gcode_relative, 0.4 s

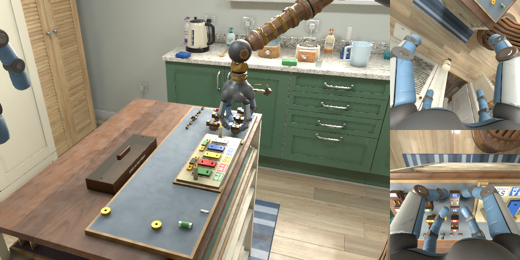R 541 -405 60, 0 0 -100, 58 82 0, 54, tips 0 -36 179, 36 0 179, 0 37 179, -37 0 178. L 522 552 511, 0 0 -100, 0 -100 0, 195, tips 0 110 179, 110 0 179, 0 -110 179, -110 0 179. Base. Camera 92 719 664, 44 -77 -46, -87 -48 -2

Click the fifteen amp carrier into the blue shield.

T1 G91 G1 X0.0 Y0.0 Z0.0 A0.0 B0.0 C0.0 S41.7
T1 M100 (thumb) 0.0 7.2 0.0
T1 M100 (index) -6.6 0.0 0.1
T1 M100 (middle) 0.0 -6.8 0.1
T1 M100 (ring) 4.5 0.0 0.1
